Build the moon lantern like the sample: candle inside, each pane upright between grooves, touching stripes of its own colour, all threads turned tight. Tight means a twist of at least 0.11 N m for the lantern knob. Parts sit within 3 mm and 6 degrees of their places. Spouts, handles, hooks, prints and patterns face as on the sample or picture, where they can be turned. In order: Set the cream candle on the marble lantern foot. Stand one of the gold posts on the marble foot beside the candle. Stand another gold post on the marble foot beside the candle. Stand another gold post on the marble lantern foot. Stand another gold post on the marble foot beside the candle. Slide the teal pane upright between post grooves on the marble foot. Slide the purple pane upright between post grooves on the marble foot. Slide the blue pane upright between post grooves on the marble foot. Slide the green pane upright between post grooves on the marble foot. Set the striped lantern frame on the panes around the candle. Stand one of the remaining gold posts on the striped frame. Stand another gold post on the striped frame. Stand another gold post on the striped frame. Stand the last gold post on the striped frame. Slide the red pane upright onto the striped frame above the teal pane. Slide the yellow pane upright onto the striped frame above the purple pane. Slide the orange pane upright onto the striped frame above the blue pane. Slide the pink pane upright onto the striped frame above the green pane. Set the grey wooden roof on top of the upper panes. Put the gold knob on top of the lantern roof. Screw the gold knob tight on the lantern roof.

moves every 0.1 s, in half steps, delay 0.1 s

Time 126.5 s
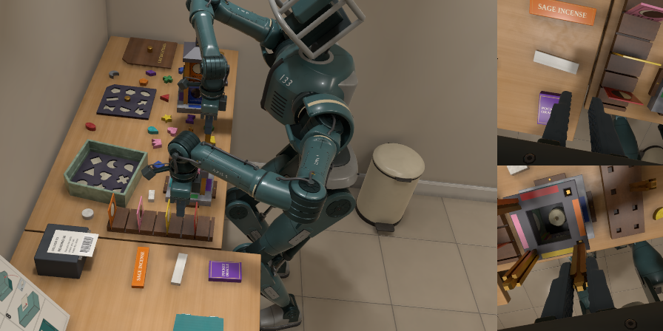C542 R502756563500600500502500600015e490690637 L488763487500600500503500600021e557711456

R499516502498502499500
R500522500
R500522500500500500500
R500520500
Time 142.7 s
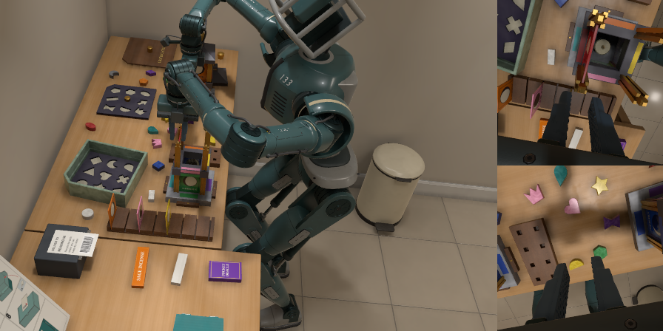C542 R483758622500600500503500600026e505701694 L480751540500600498600500497021e523697479

L493572410
L495580417
L496592431e529540469
L496600446e521538479
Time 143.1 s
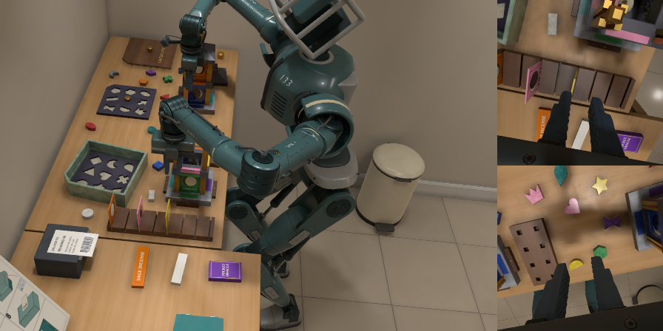C542 R483758622500600500503500600026e505702694 L479766521501600499600499496021e532707468

L497596463e510536488
L498584480e501532496
L499562492
L498544499
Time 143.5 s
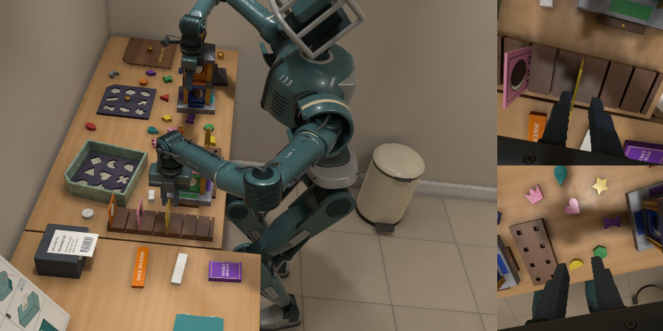C542 R483758622500600500503500600026e505701694 L479787512501600498600499496021e535715465

L500526500
hold
L500502500
hold
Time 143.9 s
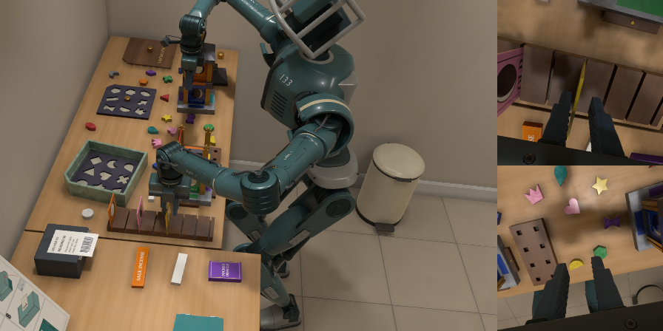C542 R483758622500600500503500600026e505701694 L479793512501600498600499496021e534718466

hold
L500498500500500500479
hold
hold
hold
